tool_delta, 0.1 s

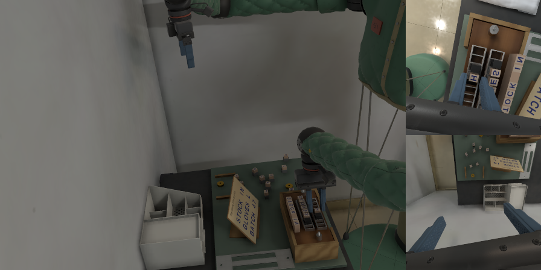R -107 434 1212, 0 100 0, 22 0 -98, 110. L 231 854 943, 0 98 -22, -100 0 -1, 25. Camera 961, -7 51 86, 99 13 0

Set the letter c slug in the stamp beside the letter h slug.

R500500500 L500502484500500499500
